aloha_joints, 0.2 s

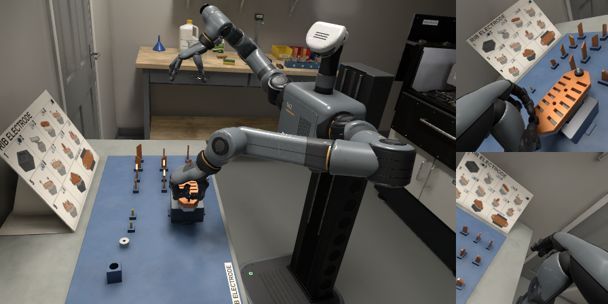R joints 75 105 -36 114 -87 92 -130, 453 -280 305, 0 0 -100, 95 -31 0, 96, tips 17 -13 122, 29 106 123, 6 107 125, -18 107 121. L joints 78 89 -74 121 89 -49 28, 569 206 111, -7 -5 -100, -89 46 4, 4, tips 17 -30 107, 25 -58 109, 6 -44 68, -13 -42 60. Torso joints 583. Base. Camera 769 945 650, -34 -82 -45, -94 34 9
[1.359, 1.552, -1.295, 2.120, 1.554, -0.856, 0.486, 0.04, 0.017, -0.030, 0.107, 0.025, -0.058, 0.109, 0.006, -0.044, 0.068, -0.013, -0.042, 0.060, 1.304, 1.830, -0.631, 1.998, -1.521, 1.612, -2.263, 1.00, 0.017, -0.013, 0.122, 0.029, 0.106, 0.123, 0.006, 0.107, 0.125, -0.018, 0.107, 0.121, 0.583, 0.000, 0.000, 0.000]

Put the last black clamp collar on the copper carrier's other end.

[1.349, 1.550, -1.299, 2.121, 1.541, -0.846, 0.489, 0.00, 0.018, -0.033, 0.107, 0.025, -0.056, 0.108, 0.006, -0.044, 0.068, -0.013, -0.042, 0.060, 1.304, 1.830, -0.631, 1.998, -1.521, 1.612, -2.263, 1.00, 0.017, -0.013, 0.122, 0.029, 0.106, 0.124, 0.006, 0.107, 0.125, -0.018, 0.107, 0.121, 0.583, 0.000, 0.000, 0.000]
